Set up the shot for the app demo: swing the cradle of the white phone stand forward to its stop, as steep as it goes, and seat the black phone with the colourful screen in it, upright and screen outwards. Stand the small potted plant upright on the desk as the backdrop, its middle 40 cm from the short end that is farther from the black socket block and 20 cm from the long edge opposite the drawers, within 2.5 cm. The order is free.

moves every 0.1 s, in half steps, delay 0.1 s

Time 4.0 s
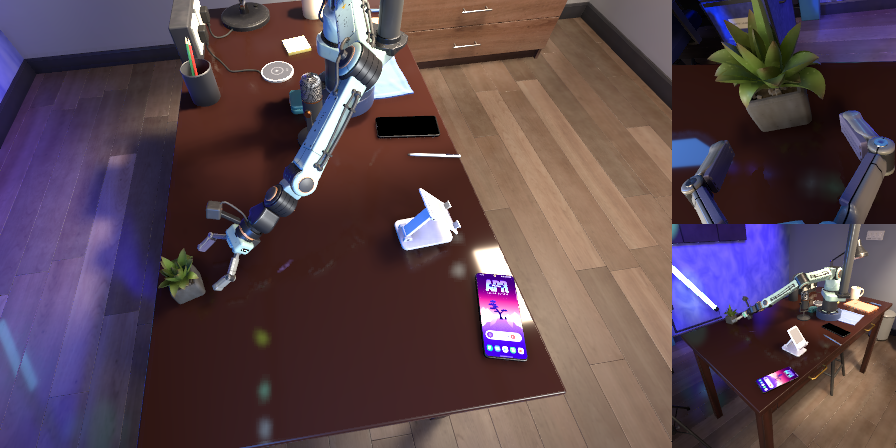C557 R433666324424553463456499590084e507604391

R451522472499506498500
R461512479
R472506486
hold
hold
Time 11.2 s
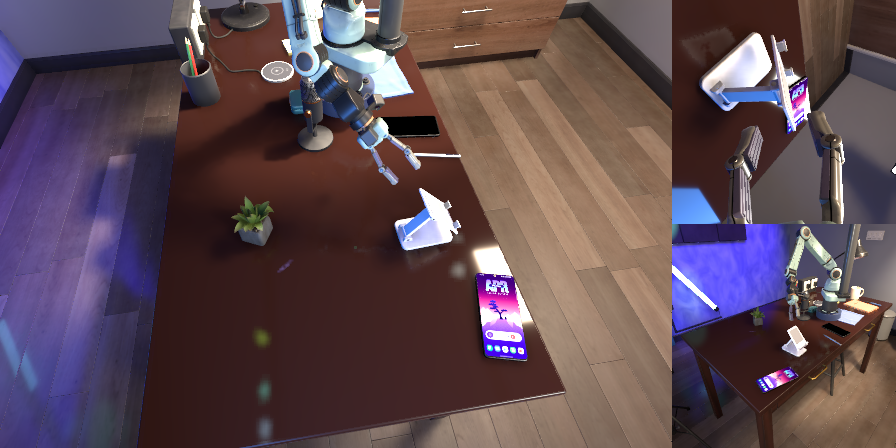C557 R531635363565564459574434515040e480549418

R506508495
R516516491
R531530481
R542542473502500499500
R548546471
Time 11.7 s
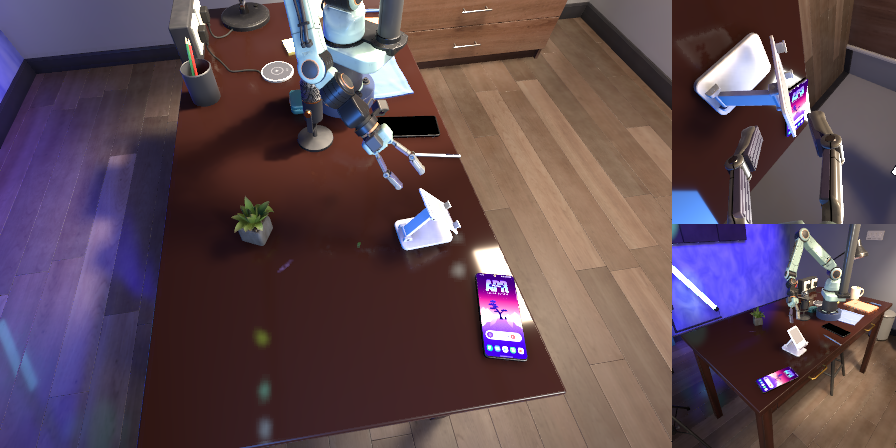C557 R535639360565564459574434515040e481553414

R545544473
R534534479
R523524485
hold
hold
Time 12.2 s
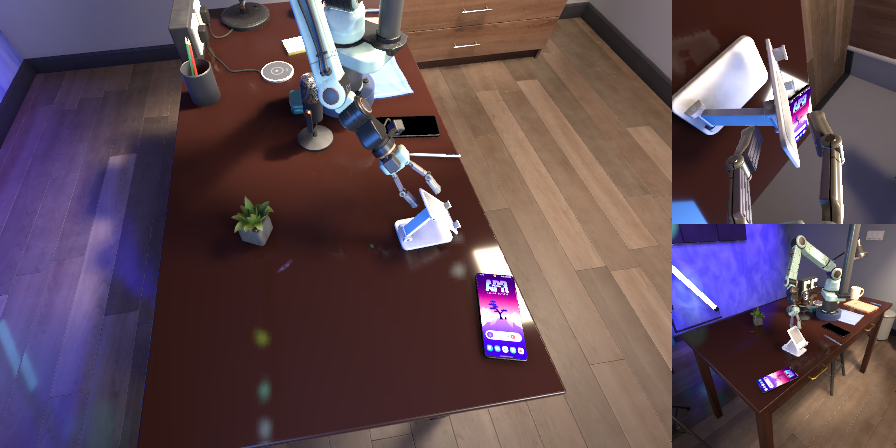C557 R542645356566564460573434515040e483560407

hold
R502500499500500500460
hold
hold
hold
hold
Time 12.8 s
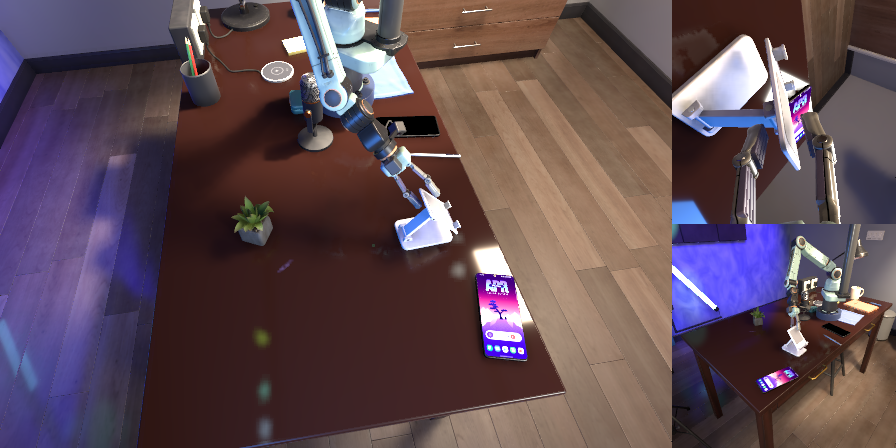C557 R542645355566564460573434515004e484560407

hold
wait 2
R501500502498500504500
R501500502497500510500
R504500502495500519500
R507500502495500529500
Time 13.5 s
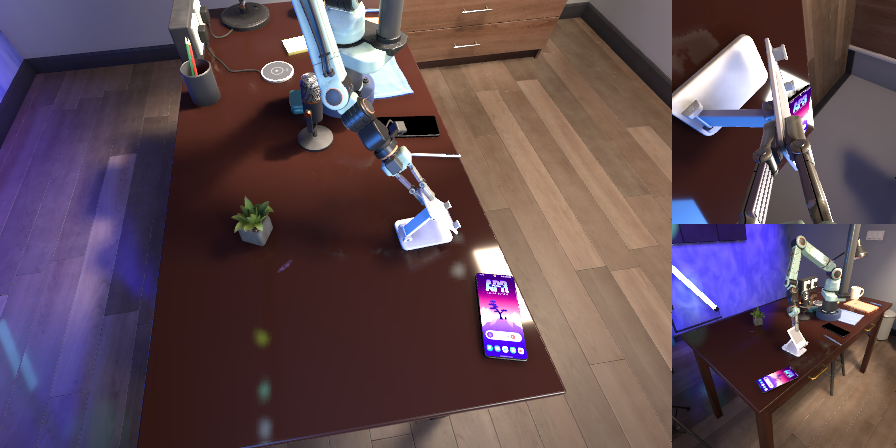C557 R543645356564565459575436515003e485558407

R510502503494500538500
R511500501492500542500
R511500504491498544500
R510500503491498544500
R510500503490500543500
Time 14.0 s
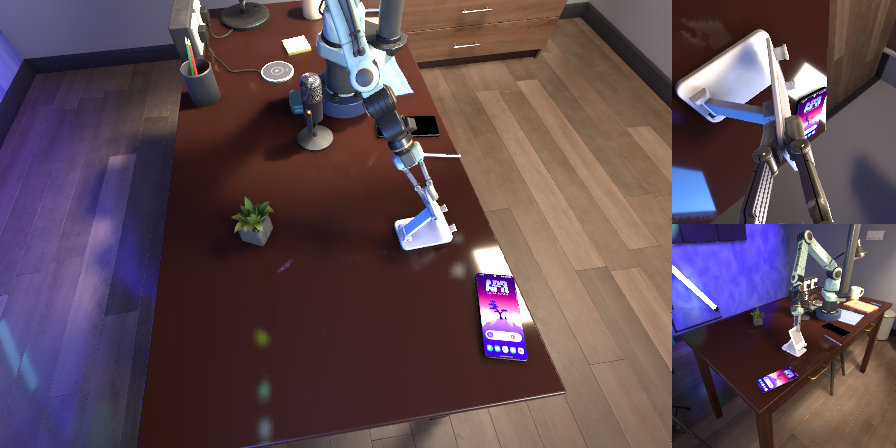C557 R545645356546577455589458518004e497552410

R510502503490500540500
R508502501492500536500
R508502501494500532500
R506502501495500526500
R506502501494500522500
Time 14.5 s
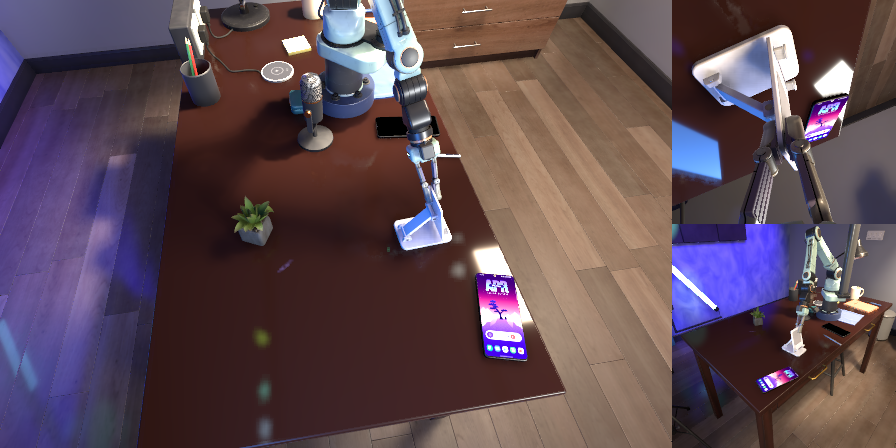C557 R547645356525584451596483520004e508549412

R503500500497500512500
R500500500500500503500
R497500500502500496500
R497498500501500492500
hold
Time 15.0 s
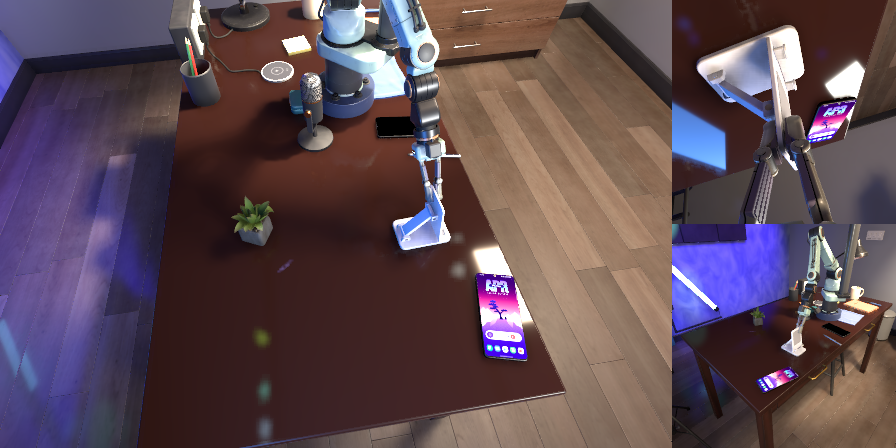C557 R547645357521584450597488520004e509549412

hold
hold
hold
R499496498500498500500
R496492498500496500500
R488488497500488500500
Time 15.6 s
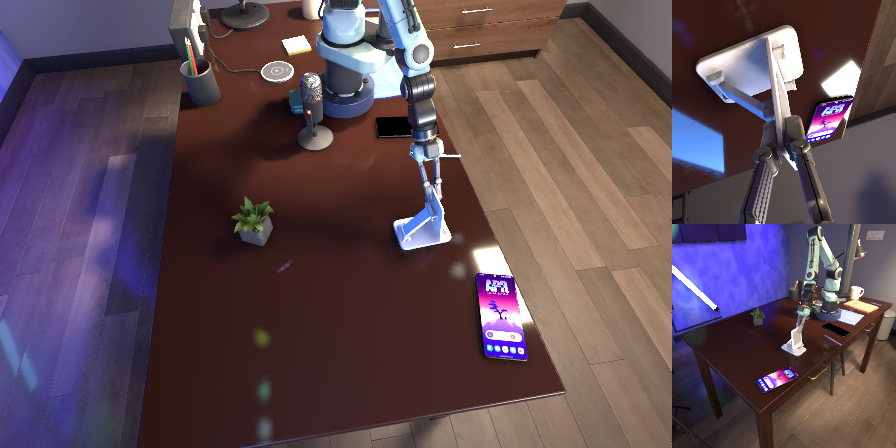C557 R547645357523584451597485520003e508549412

R478486494500478500500
R467490490500466500500
R459496489500458500500
R461502489498460501500
R468508492498468501500
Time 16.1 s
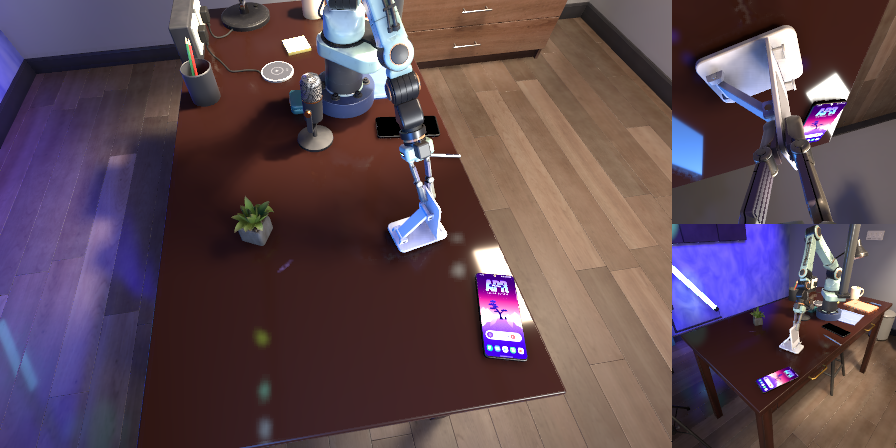C557 R541643355532584457591485539003e501549413

R484508495
R490508497
R497506500
R498504501500500500520
R500502500
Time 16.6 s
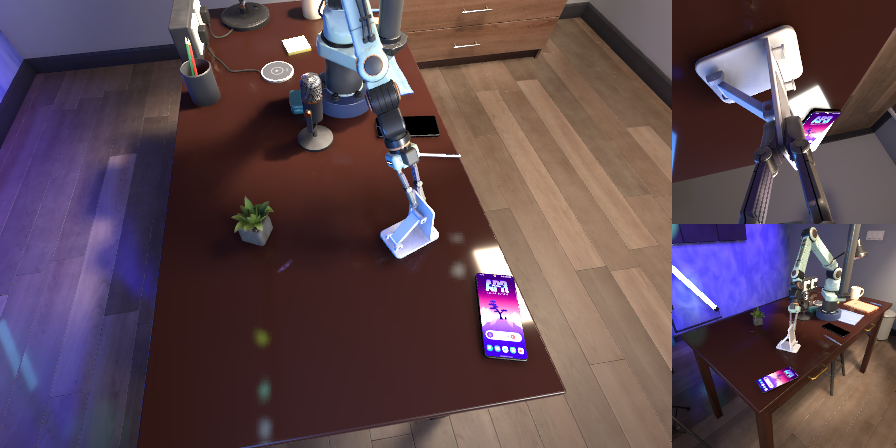C557 R538645354536584460586486549003e498550411

hold
hold
hold
hold
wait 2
R496490505500500500508
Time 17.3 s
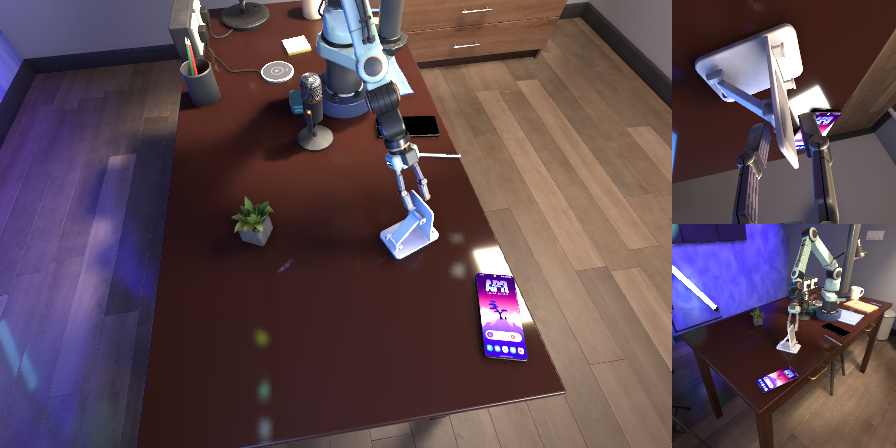C557 R538645354536584460586486549026e498550411

R490476510
R481456522500498500500
R475438529497494502540
R480434533490484510540
R490438530483472521540
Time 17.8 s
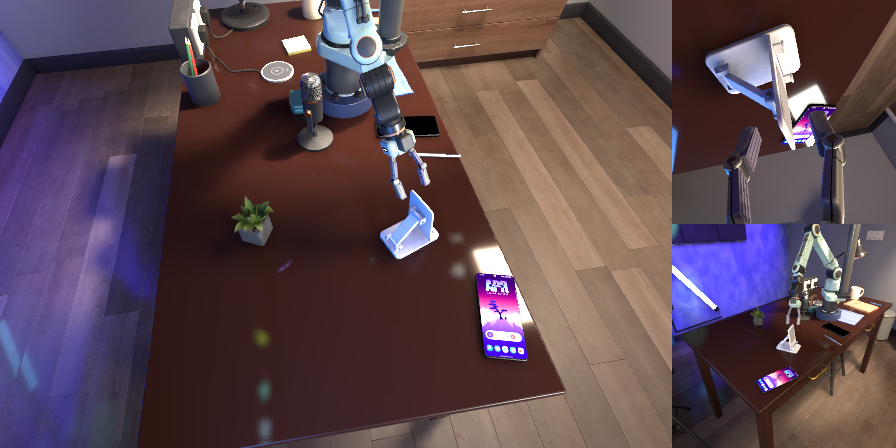C557 R534635359536584459584490553068e497543419

R508452524473456533533
R522464519466444544500
R531474514462436552500
R534480509460432556500
R538488501461430558500
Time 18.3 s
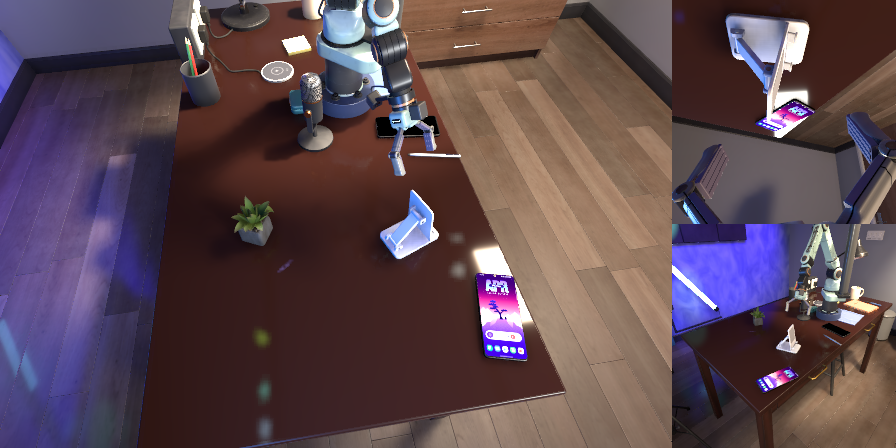C557 R538628362528583452557526578091e504537428

R541498488463430561500
R546508475466432561500
R550516464469432564500
R553520457470434566500
R554522456471434567500
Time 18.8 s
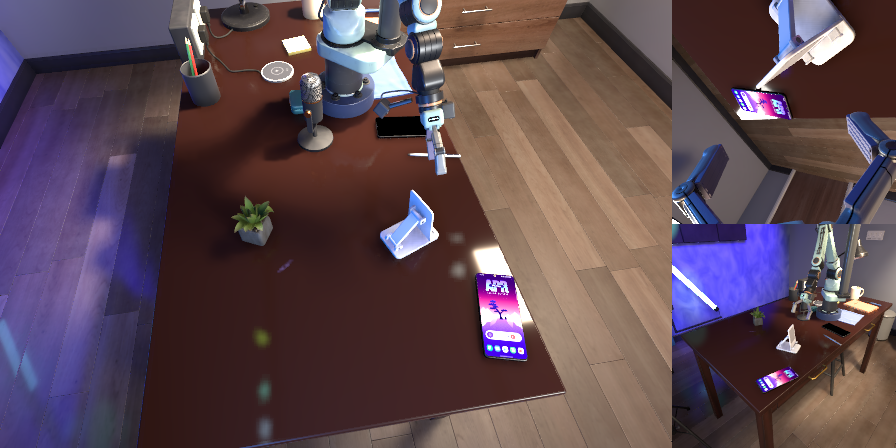C557 R548630357517581443496558581091e513540424

R553524454475434569500
R555528450476436571500
R561536441479436571500
R566544432480436573500
R572554417484438575500
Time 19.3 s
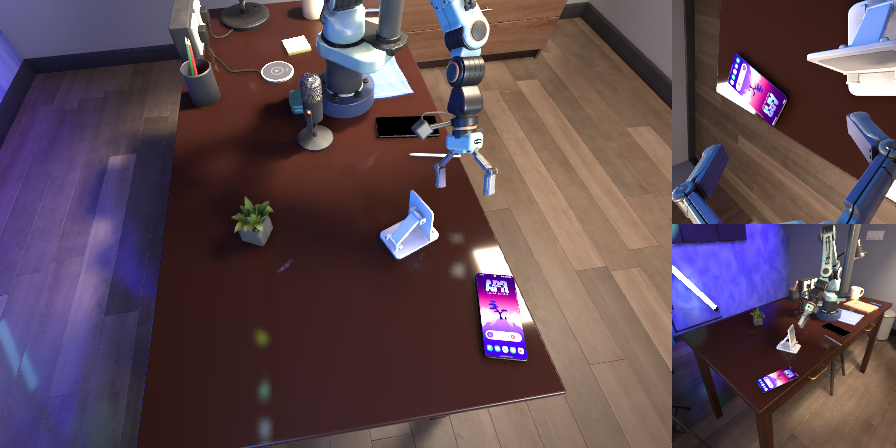C557 R560636346505576436434551555091e528551415

R577562410486440577500
R578566408489442574500
R573562411491446570500
R559550429493456556500
R544536449493468540500
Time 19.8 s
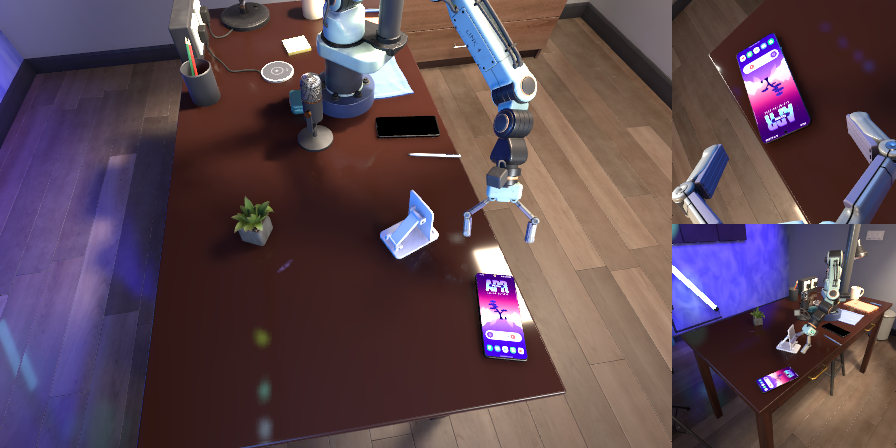C557 R576649327493571430402507517091e547577409

R527520472497482522500
R512510486499492511500
hold
hold
hold
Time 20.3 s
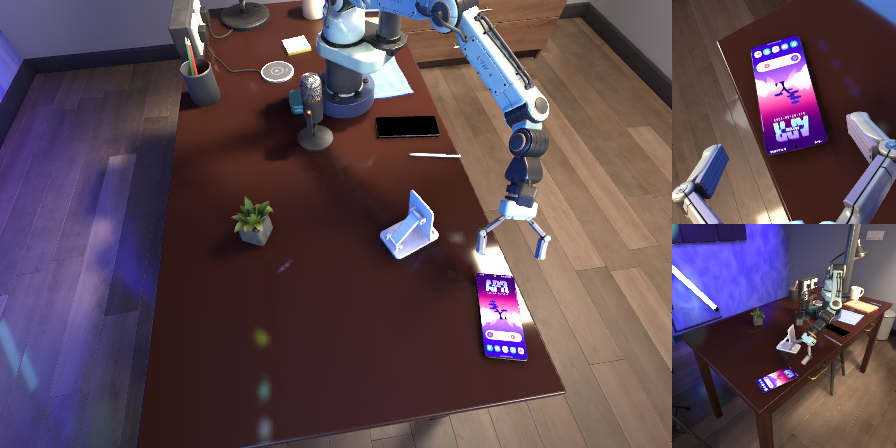C557 R578651324492570429401500511091e551585409

hold
R499512496
R498528491
R496554485
R495576481
R497582482
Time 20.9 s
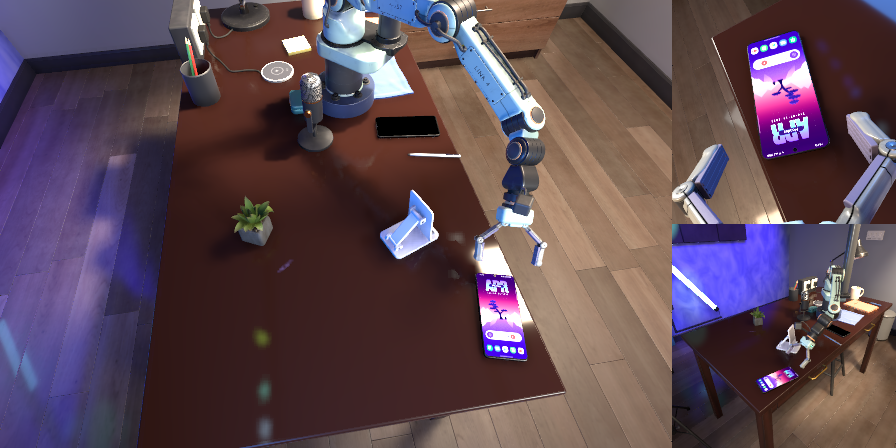C557 R577660321492570429401500511091e551592408

R497576487
R498558491
R499538496
R500520497
hold
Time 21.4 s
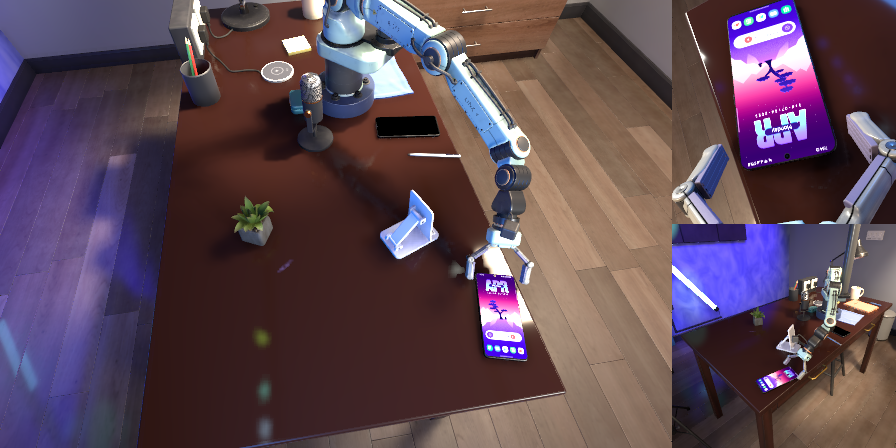C557 R577670320492570429401500511091e551605407

hold
R500500500500500500464
hold
hold
hold
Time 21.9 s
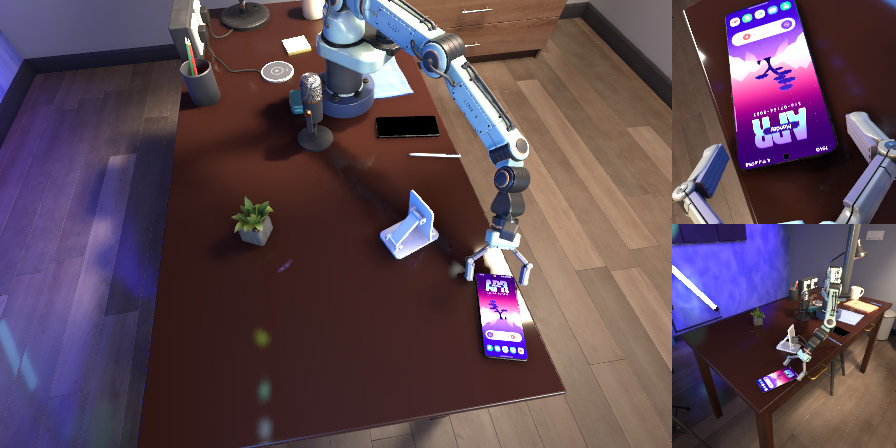C557 R577670320492570429401500511080e551606407

hold
hold
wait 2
R496500505
R494500512
R488498527
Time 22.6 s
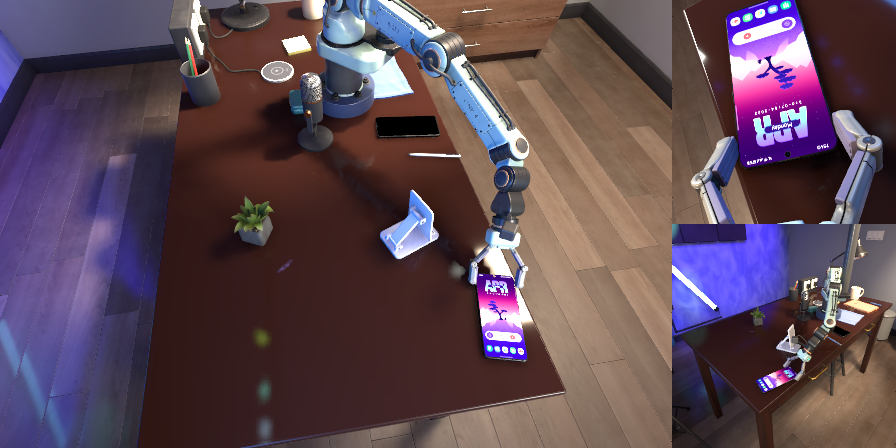C557 R577670321492570429401500511075e551604407

R484498542
R482498552
R480500553
R483500543
R488500530
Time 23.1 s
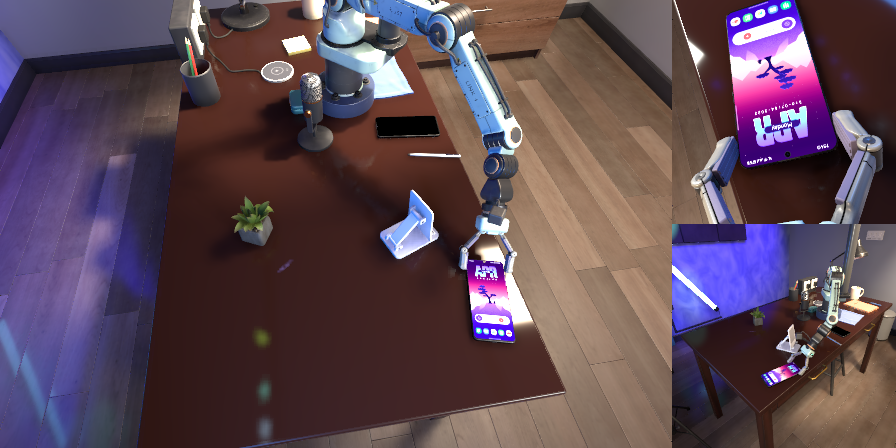C557 R573670331492570429401500511075e551591408

R494500515500500500500
R498500507500500500514
hold
hold
hold
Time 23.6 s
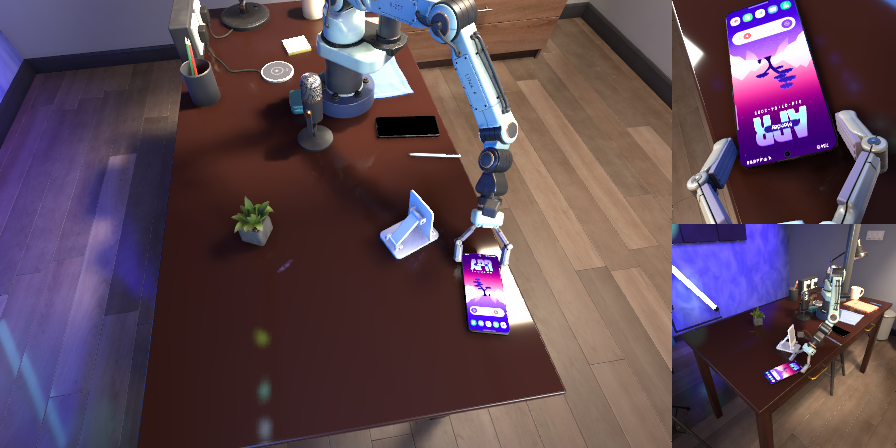C557 R572670332492570429401500511089e551589409

hold
hold
R498496494
R497490487
R497486470
R495484454
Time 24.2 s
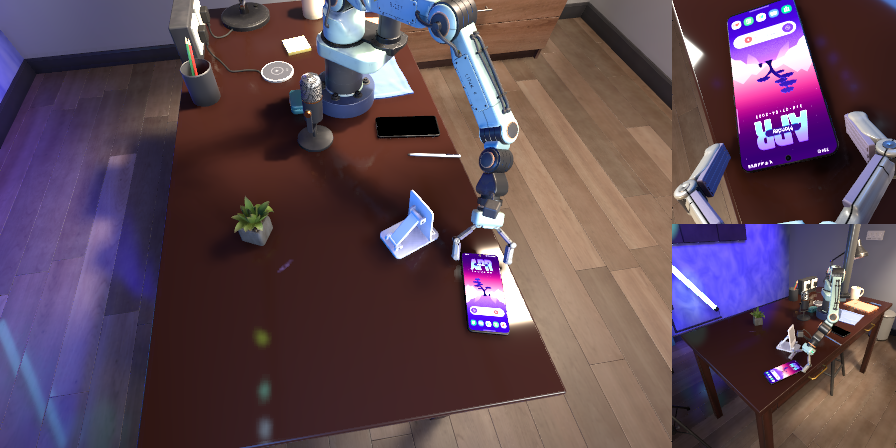C557 R572668329492570429401500511089e551589408

R494488439
R492496433
R494506439500498500500
R495514454
R497514470
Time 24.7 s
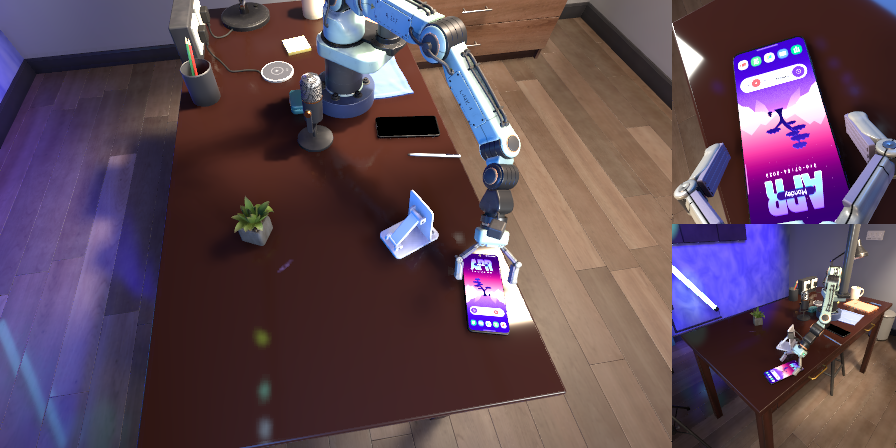C557 R571669317492570429401500511089e548600405

R498512481
R500508490
hold
hold
R500500500500500500465
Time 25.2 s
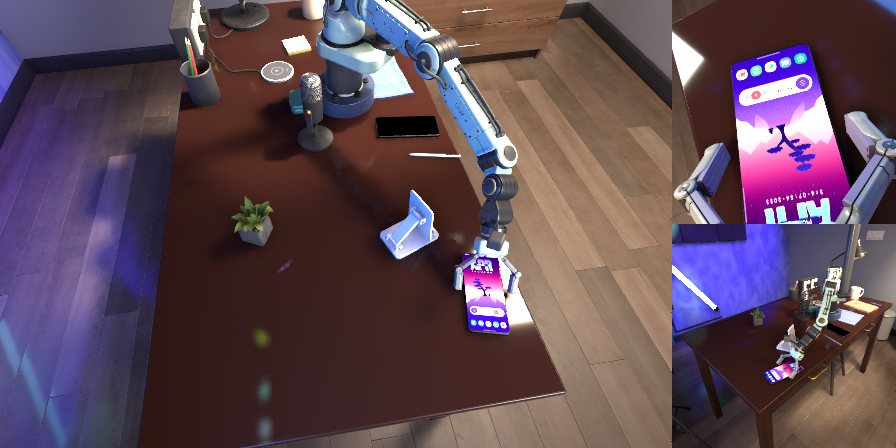C557 R571670316493570429401500510089e547605404

hold
hold
hold
hold
hold
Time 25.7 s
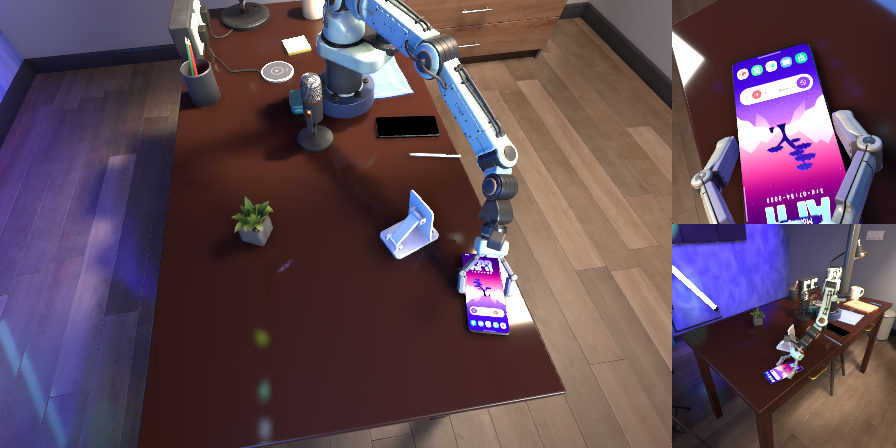C557 R571670316493570429401500510075e547604404

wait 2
R497490502
R495476506
R493446513499506496500
R489418526500512490500
R483396541499528478500
R477384555500542467500
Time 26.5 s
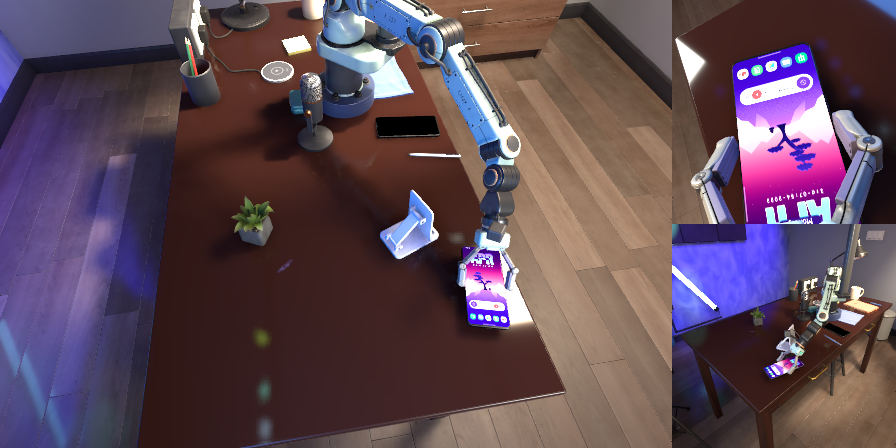C557 R569661318492570429401503514075e547589405

R471376565498556458500
R468372570500562454500
R468370573498566451500
R467370576496568452500
R467370576494570452500
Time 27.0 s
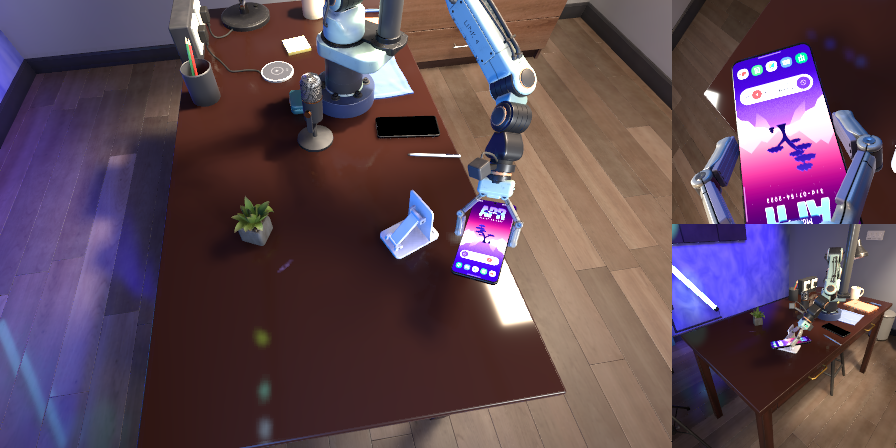C557 R563636332486572432420531550075e540561413

R466372574495572454500
R468382570492574453500
R470396563491574452500
R474420555488578451500
R478442547487580450500
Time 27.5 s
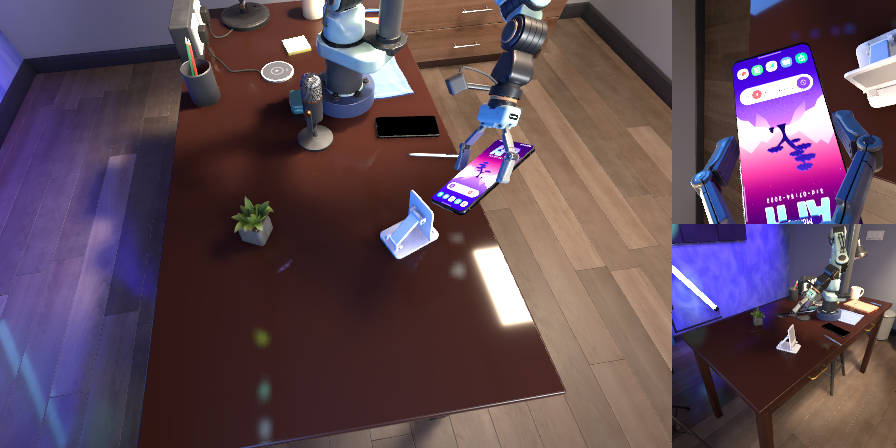C557 R557612346477575438468555577075e533546424

R483460541485584451500
R484470535482586451500
R486474534479586453500
R486476534478586454500
R486478534477586457500
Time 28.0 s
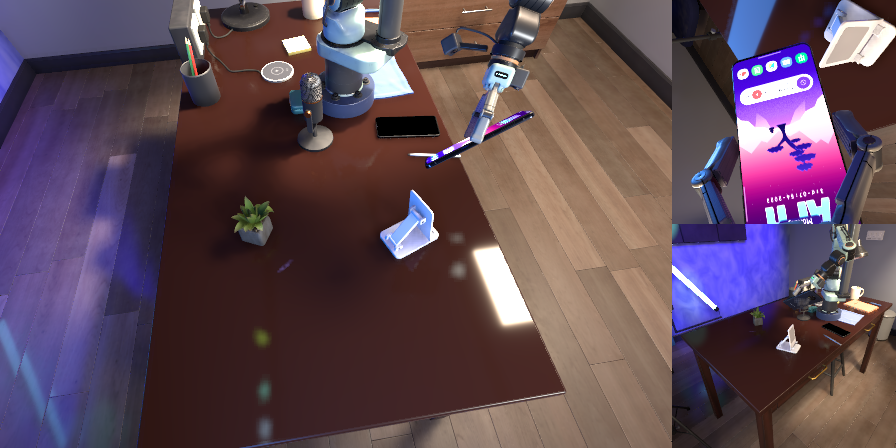C557 R553603355468577445542564565075e532543427

R486478534476586458500
R486480531474586459500
R486488528472586461500e513498513
R490510520471586462500e522508506
R494536509468586464500e529518495
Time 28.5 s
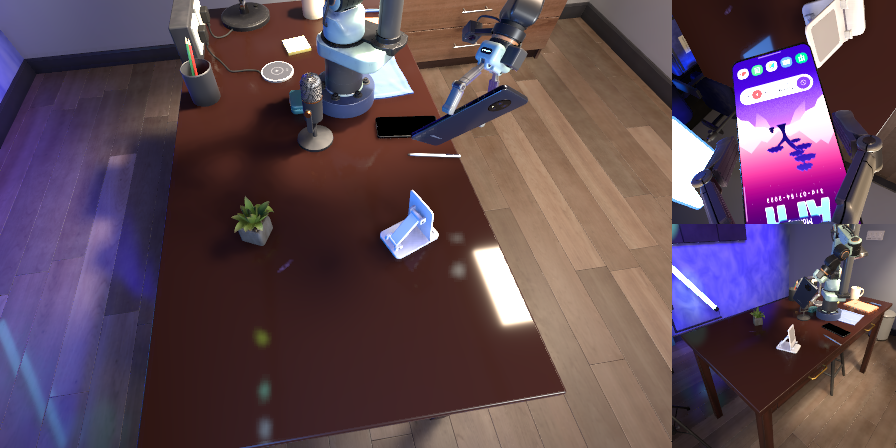C557 R550601361459578454585552513075e534543429

R500564497466588466500e536536478
R506586488464588467500e542550466
R508598484463586468500e543562457
R509604483461586469500e544568459
R508604481461584472500
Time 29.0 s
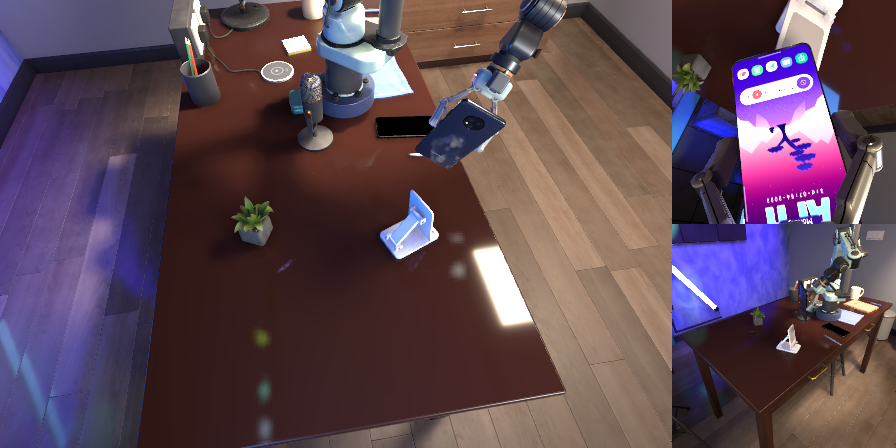C557 R551615360451578461584529454075e542553422

R505602481461580475500
R496596478467568480500e530572464
R486586478473552485500
R481566482484532492500
R482546486
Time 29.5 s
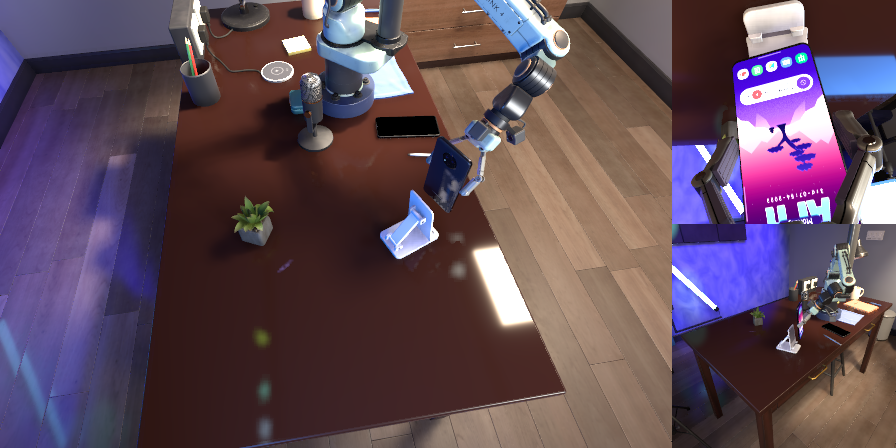C557 R550637355445578469551501414075e547567414

R488524491
R494510495499500498500
hold
hold
hold
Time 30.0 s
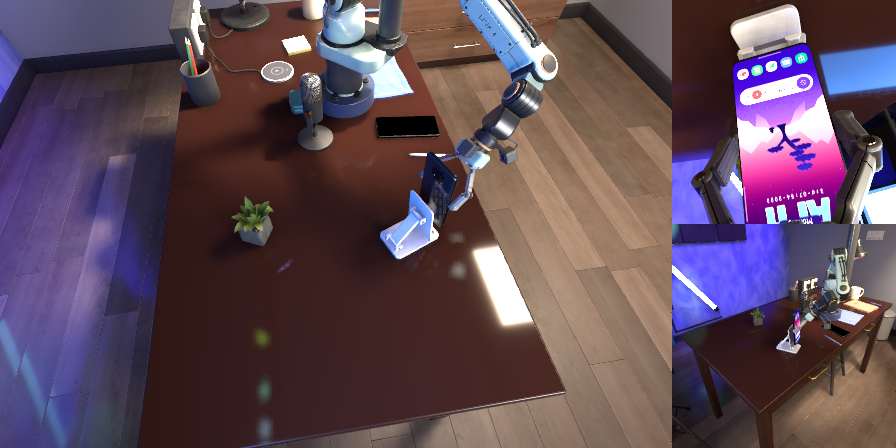C557 R548640354445578469549500413075e546569413

R497502500
R495504496
R487510493502500499500
R481514489503500498500
R479518489
R483518491504500495500
